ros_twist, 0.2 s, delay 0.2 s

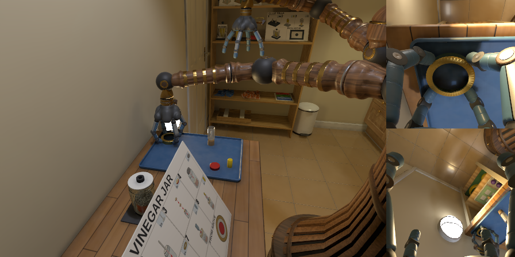R 688 -320 359, 0 0 -100, 0 100 0, 195, tips 0 -110 179, 109 0 179, 0 109 179, -109 0 179. L 858 188 23, 0 0 -100, -49 -87 0, 80, tips 0 50 178, 50 0 178, 0 -50 178, -50 0 178. Base. Camera 299 912 586, 44 -75 -50, -87 -50 -2

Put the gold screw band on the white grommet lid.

right_twist: {linear: {x: -0.003, y: -0.002, z: 0.001}, angular: {x: 0.00, y: 0.00, z: 0.00}}
right_gripper: {position: 0.195}
right_thumb: {thumb_x: 0.000, thumb_y: 0.000, thumb_z: 0.000}
right_index: {index_x: 0.000, index_y: 0.000, index_z: 0.000}
right_middle: {middle_x: 0.000, middle_y: 0.000, middle_z: 0.000}
right_ring: {ring_x: 0.000, ring_y: 0.000, ring_z: 0.000}
left_twist: {linear: {x: -0.075, y: 0.038, z: 0.088}, angular: {x: 0.00, y: -0.01, z: 0.49}}
left_gripper: {position: 0.065}
left_thumb: {thumb_x: 0.000, thumb_y: 0.000, thumb_z: 0.000}
left_index: {index_x: 0.000, index_y: 0.000, index_z: 0.000}
left_middle: {middle_x: 0.000, middle_y: 0.000, middle_z: 0.000}
left_ring: {ring_x: 0.000, ring_y: 0.000, ring_z: 0.000}
cmd_vel: {linear: {x: 0.000, y: 0.000}, angular: {z: 0.00}}
